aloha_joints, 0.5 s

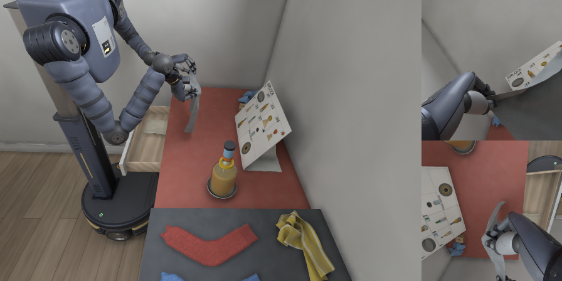R joints 16 2 -28 128 19 -106 173, 461 -1 1059, 64 70 -33, -20 -26 -94, 0, tips 15 43 124, 22 51 126, 4 47 126, -13 47 121, -27 49 109. L joints -7 53 -41 139 -52 -63 85, 439 214 1046, 75 3 -67, -66 -4 -75, 0, tips 15 -40 125, 21 -51 126, 4 -50 126, -13 -47 122, -28 -49 109. Torso joints 809. Base. Camera 492 -847 1572, 5 73 -69, 100 1 8
[-0.125, 0.932, -0.719, 2.430, -0.910, -1.098, 1.483, 0.00, 0.015, -0.040, 0.125, 0.021, -0.051, 0.126, 0.004, -0.050, 0.126, -0.013, -0.047, 0.122, -0.028, -0.049, 0.109, 0.274, 0.044, -0.497, 2.238, 0.337, -1.855, 3.014, 0.00, 0.015, 0.043, 0.124, 0.022, 0.051, 0.126, 0.004, 0.047, 0.126, -0.013, 0.047, 0.121, -0.027, 0.049, 0.109, 0.809, 0.000, 0.000, 0.000]

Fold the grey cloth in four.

[-0.125, 0.931, -0.719, 2.430, -0.910, -1.098, 1.483, 0.00, 0.016, -0.058, 0.119, 0.020, -0.040, 0.122, 0.005, -0.043, 0.123, -0.013, -0.047, 0.122, -0.028, -0.049, 0.109, 0.181, -0.042, -0.406, 2.245, 0.335, -1.836, 3.010, 0.00, 0.016, 0.058, 0.119, 0.020, 0.039, 0.122, 0.005, 0.044, 0.124, -0.013, 0.047, 0.121, -0.027, 0.049, 0.109, 0.809, 0.000, 0.000, 0.000]
